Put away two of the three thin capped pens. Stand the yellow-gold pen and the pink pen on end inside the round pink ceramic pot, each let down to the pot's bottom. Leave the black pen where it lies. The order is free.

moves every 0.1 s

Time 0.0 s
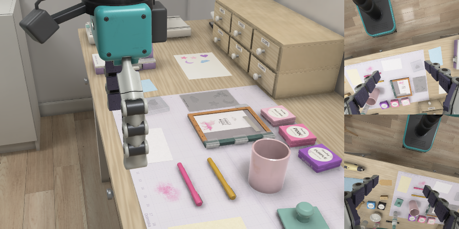C531 R488563347500600500473500596116e396455324 L464571458500600500473500596116e381458418

R499499500 L499498500
R503502504500503501500
R510507512501507501490
R519513522502512502500
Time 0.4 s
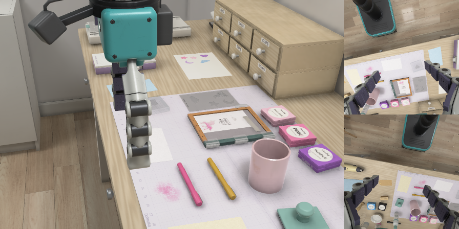C531 R490565350499600500478500598114e398456325 L464570458500600500473500596116e381458418

R526519531502517504475
R530523535503520505500
R531525537503521505483 L499499499
R530525535503522504500
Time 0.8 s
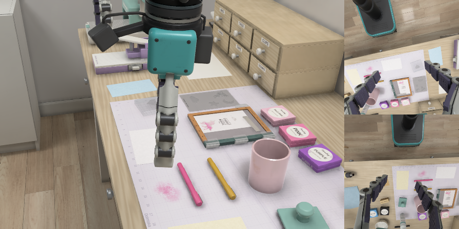C531 R500574362494600504502496600074e414461331 L464571458500600500473500596116e381458418

R529524534503522504477
R528524532503522504500
R527524531503522504481
R525524529503522504500
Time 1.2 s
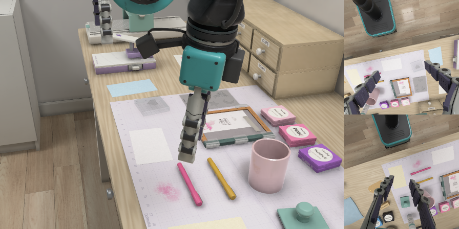C531 R510583373490599509529494596044e428470337 L464571458500600500473500596116e381458418

R524523528504522504491
R522523526504522504500
R521523525503522504500
R520523524503522505500
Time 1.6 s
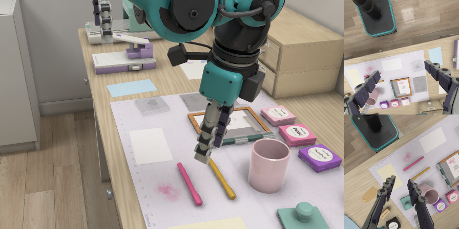C531 R518592383488598515553494584037e438480341 L464571458500600500473500596116e381458418

R519522522503522505500
R517522520503522504500
R516522518503522504500
R514522517503522504500
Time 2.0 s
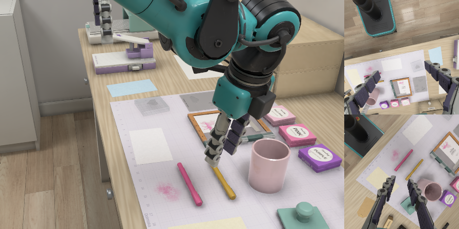C531 R525600390487597522574495567037e446489344 L464571458500600500473500596116e381458418

R514521516504522504500
R513521514504522504500
R511521512503522504500
R509520510503520504500
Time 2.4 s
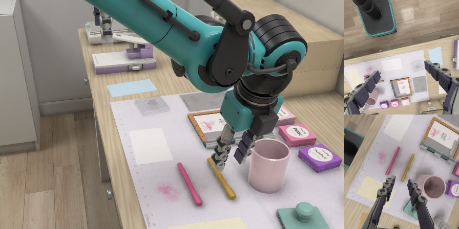C531 R529608395488595528589497545037e451497346 L464571458500600500473500596116e381458418

R507517509503518504500
R505513506502514503500
R503508503501510502500
R501504501501506501500
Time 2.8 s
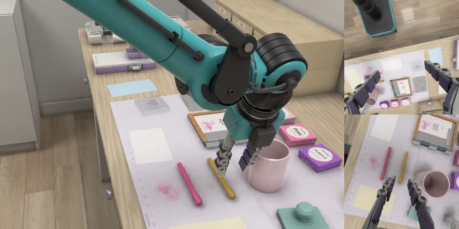C531 R531613398490594532595500530037e453501347 L464571458500600500473500596116e381458418

hold
hold
R499498500
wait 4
R499497499
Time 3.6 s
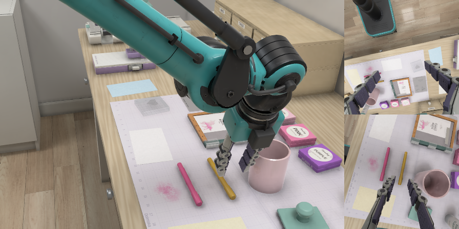C531 R531613398490594533596500528037e453502346 L464571458500600500473500596116e381458418

hold
R499497499
hold
R499498499
hold
R499500499
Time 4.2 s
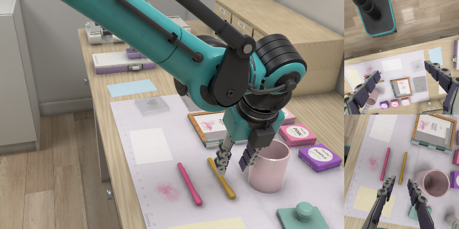C531 R531613398490594533596500528037e453501346 L464571458500600500473500596116e381458418

R499510499
R499522499
R499531499
R500533499500500500491
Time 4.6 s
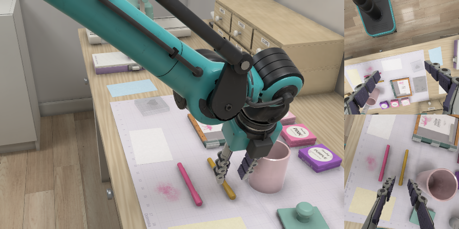C531 R531619398490594533596500528037e455505347 L464571458500600500473500596116e381458418

R499527499
R499518499
R499509499
hold
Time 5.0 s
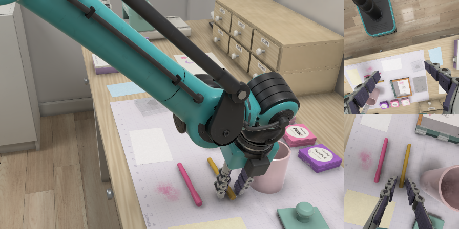C531 R531627397490594533596500528028e457511348 L464571458500600500473500596116e381458418

hold
R499499500
R499499500500500500490
R499499500500500500490
R499499500500500500490
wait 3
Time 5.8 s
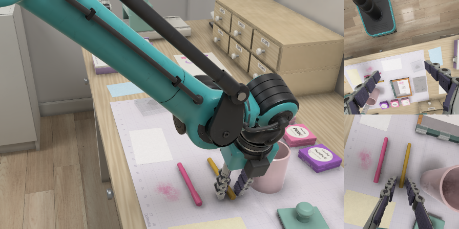C531 R531628397490594533596500528026e457511348 L464571458500600500473500596116e381458418

hold
R499499499500500500481
hold
hold
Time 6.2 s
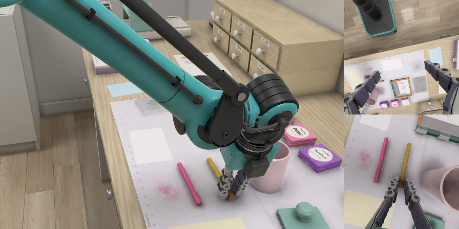C531 R531628397490594533596500528014e457511348 L464571458500600500473500596116e381458418

hold
hold
R500493500499500499500
R500482500498500499500
R501465501495499497500
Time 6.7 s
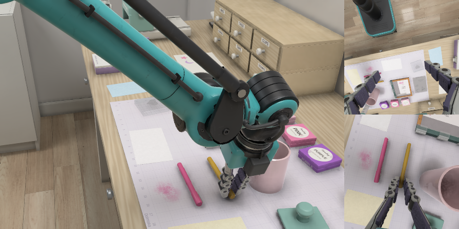C531 R531626397491594532596500528013e456510348 L464571458500600500473500596116e381458418

R502449501490497494500
R506439501486496491500
R510437500483495489500
R516441498481495488500
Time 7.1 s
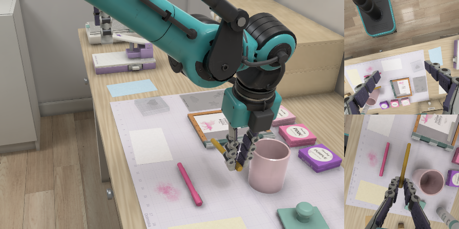C531 R533607398498598518595496532013e449497350 L464571458500600500473500596116e381458418

R520447496480495488500
R524454495480495488500
R525459494480494487500
R525465494480494487500
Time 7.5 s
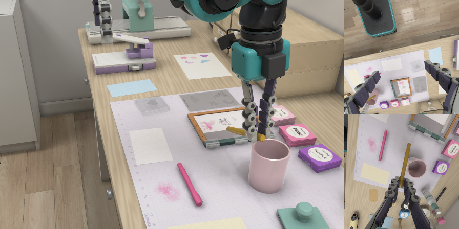C531 R541591396511599495591492540013e445493354 L464571458500600500473500596116e381458418

R525469495480494487500
R523474497480494487500
R522478498480494487500
R519482500480494487500
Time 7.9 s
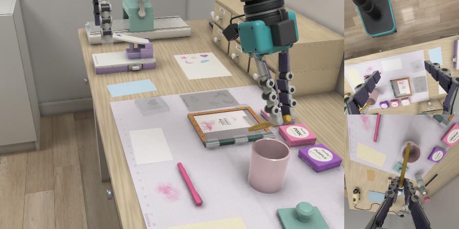C531 R550582395526593473587489549013e444496359 L464571458500600500473500596116e381458418

R516486502480495488500
R511489505480495488500
R507492508480495488500
R502494510481494488500
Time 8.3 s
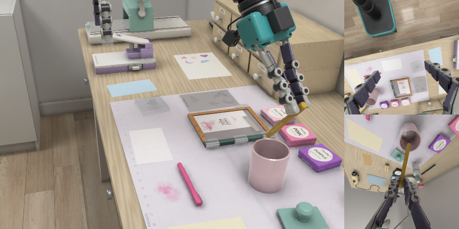C531 R554578397541579455582490556013e443502366 L464571458500600500473500596116e381458418

R498496511484495490500
R496497508488497493500
hold
hold
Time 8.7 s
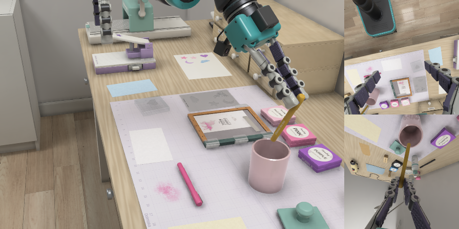C531 R554577400550567445578492561013e442506371 L464571458500600500473500596116e381458418

hold
hold
hold
R499508500
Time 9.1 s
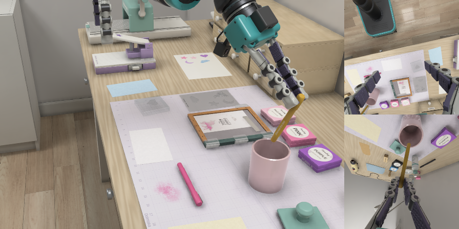C531 R554577400550567445578492561013e442506371 L464571458500600500473500596116e381458418

R499520502500499499500
R499533503
R499541504
R498543504
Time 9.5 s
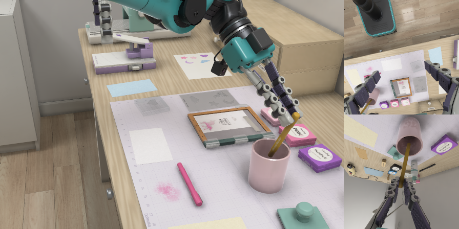C531 R554589402551566445578491562013e443511373 L464571458500600500473500596116e381458418

R498541503
R498533502
R498525501
R498516501
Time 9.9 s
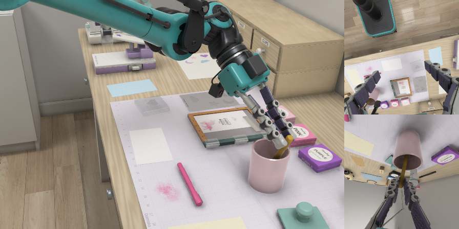C531 R553601403551566445578491562013e445520375 L464571458500600500473500596116e381458418

R498510500
hold
hold
hold
hold
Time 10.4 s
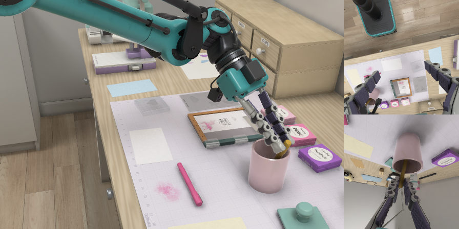C531 R553603403551566445578491562013e445522375 L464571458500600500473500596116e381458418

R499499500501500500517
hold
hold
R500499499
hold
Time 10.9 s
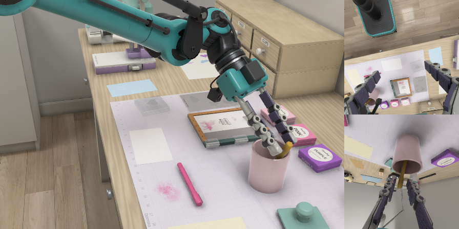C531 R553603403551566446578491562030e445521375 L464571458500600500473500596116e381458418

hold
R496494500
R492486504501500501500
R486480507505501503500
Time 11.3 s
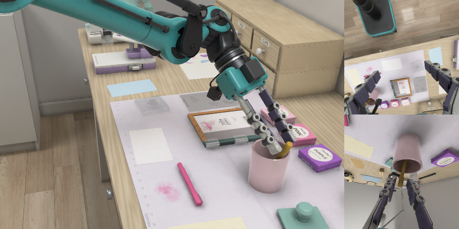C531 R552602404551567446578491562030e445520375 L464571458500600500473500596116e381458418

R480477507510503507500
R475480504515505509500
R473484501518505511500
R471490497519505511500
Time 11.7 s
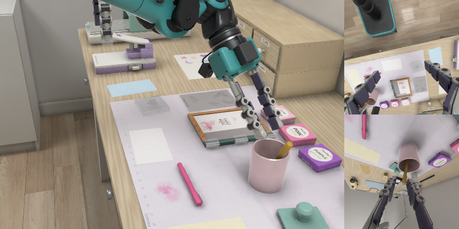C531 R545595406542578455581489557030e442507372 L464571458500600500473500596116e381458418

R470494493519505512500
R469499490519505512506
R469503488519506512500
R470507486519506512500
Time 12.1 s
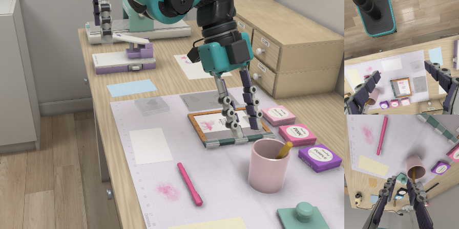C531 R534595404529592472586489550037e439494364 L464571458500600500473500596116e381458418

R470510485519506512500
R471513483519505512500
R472515483519505512500
R474517484520505512500
